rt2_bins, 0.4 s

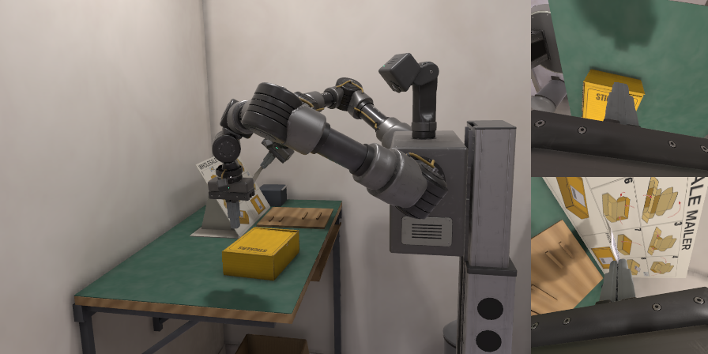R 604 -367 235, 64 -29 -71, 73 -7 68, 0. L 526 209 182, -2 -10 -99, 100 -10 -1, 0. Base. Camera 98 1395 553, 27 -94 -20, -96 -27 -4

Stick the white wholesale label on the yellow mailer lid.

0 107 200 122 130 144 127 255 128 128 128 128 128 128 255 128 128 128
